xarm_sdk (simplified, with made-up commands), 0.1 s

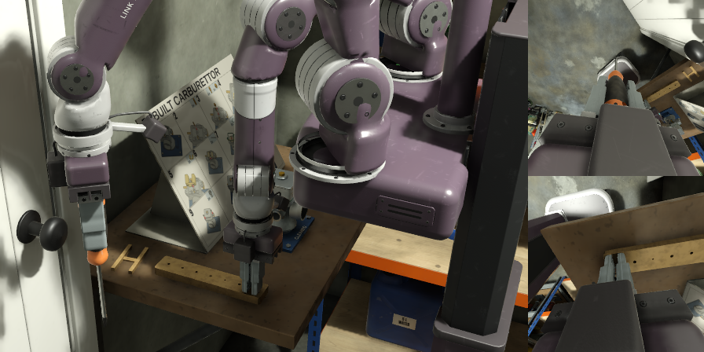R 240 55 32, -1 0 -100, 100 0 -1, 8. L 320 391 321, -1 0 -100, 61 -79 0, 32. Base. Camera -191 1050 852, 34 -81 -48, -92 -40 3
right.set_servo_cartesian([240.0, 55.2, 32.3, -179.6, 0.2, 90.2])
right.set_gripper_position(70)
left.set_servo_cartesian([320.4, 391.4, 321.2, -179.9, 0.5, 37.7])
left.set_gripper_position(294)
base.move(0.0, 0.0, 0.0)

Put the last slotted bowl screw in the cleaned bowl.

right.set_servo_cartesian([240.9, 55.1, 41.6, -180.0, -0.2, 90.2])
right.set_gripper_position(49)
left.set_servo_cartesian([320.7, 391.5, 321.4, -179.8, 0.5, 37.7])
left.set_gripper_position(209)
base.move(0.2, 0.1, 0.0)
